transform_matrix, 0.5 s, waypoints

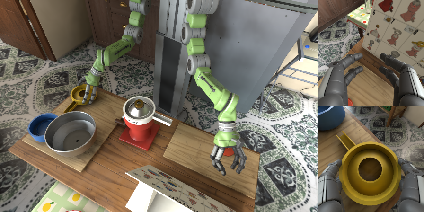R 522 -215 37, 52 -30 -80, -49 -87 0, 126, tips 19 -74 145, 18 70 147, -18 70 147, -18 -74 146. L 517 615 150, 51 49 -71, 69 -72 0, 40, tips 18 28 147, 18 -28 147, -18 -28 146, -18 28 146. Base. Camera 902 520 807, -56 -33 -76, -57 82 5
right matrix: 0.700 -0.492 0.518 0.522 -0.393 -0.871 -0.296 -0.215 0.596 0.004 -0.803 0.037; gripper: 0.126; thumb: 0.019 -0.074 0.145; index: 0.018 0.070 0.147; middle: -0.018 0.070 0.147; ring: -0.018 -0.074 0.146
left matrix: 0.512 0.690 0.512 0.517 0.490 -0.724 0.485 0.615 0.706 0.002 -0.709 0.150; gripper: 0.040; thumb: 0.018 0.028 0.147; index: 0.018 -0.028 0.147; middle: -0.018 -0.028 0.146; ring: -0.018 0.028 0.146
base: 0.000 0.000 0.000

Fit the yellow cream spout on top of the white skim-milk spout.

right matrix: 0.726 -0.423 0.542 0.521 -0.338 -0.906 -0.255 -0.212 0.599 0.002 -0.801 0.067; gripper: 0.113; thumb: 0.019 -0.060 0.149; index: 0.018 0.040 0.152; middle: -0.018 0.042 0.152; ring: -0.018 -0.039 0.152
left matrix: 0.522 0.683 0.511 0.517 0.480 -0.730 0.486 0.615 0.705 -0.009 -0.709 0.150; index: 0.018 -0.027 0.147
